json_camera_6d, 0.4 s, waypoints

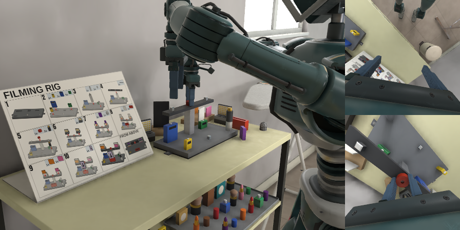R 73 -55 1480, -1 96 29, 26 28 -92, 31. L 12 -71 967, -1 96 29, -14 28 -95, 110. Base. Camera 534, 1 -96 -29
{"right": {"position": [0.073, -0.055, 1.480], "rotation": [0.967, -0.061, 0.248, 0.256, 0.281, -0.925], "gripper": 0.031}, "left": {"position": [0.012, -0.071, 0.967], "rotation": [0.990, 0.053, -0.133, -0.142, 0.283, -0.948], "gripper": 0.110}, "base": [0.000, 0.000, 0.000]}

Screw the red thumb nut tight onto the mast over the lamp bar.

{"right": {"position": [0.073, -0.055, 1.480], "rotation": [0.966, -0.062, 0.252, 0.259, 0.281, -0.924], "gripper": 0.041}, "left": {"position": [0.012, -0.070, 0.967], "rotation": [0.990, 0.053, -0.133, -0.143, 0.283, -0.948], "gripper": 0.110}, "base": [0.000, 0.000, 0.000]}
